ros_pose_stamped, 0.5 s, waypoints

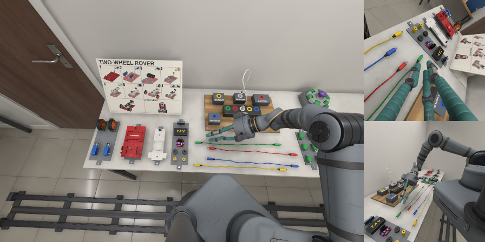R 276 325 69, -55 53 -64, -46 45 76, 21. Base. Camera -17 215 781, 31 34 -89, 74 -68 0
pose: {position: {x: 0.2762, y: 0.3249, z: 0.0686}, orientation: {x: 0.355, y: -0.835, z: -0.387, w: 0.166}}
gripper: {position: 0.0209}
base: {forward: 0.0000, left: 0.0000, turn_left: 0.000}

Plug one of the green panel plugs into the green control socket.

pose: {position: {x: 0.2424, y: 0.3390, z: 0.0244}, orientation: {x: 0.350, y: -0.836, z: -0.388, w: 0.164}}
base: {forward: -0.0001, left: 0.0002, turn_left: 0.000}
